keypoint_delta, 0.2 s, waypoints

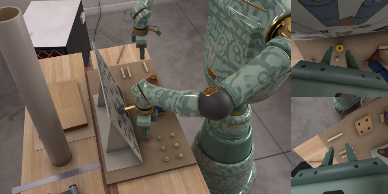R -41 846 1164, 0 100 0, -1 0 -100, 36. L -28 903 735, -1 100 -1, 10 1 99, 40. Base. Camera 959, -2 70 72, 100 3 0

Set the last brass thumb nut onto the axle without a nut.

R500500500 L501514501 B500500500
